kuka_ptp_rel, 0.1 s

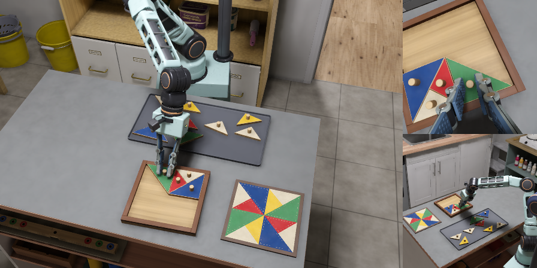R joints 48 34 71 96 125 -56 53, 624 -15 47, 43 -11 -89, -25 -97 0, 20. Torso joints 137. Camera 1375 163 1074, -66 -6 -75, -8 100 -1

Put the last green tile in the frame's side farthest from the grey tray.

PTP_REL {A1 0.26, A2 -0.28, A3 0.45, A4 -0.47, A5 0.55, A6 -0.59, A7 -0.54}
GRIP(30.4)
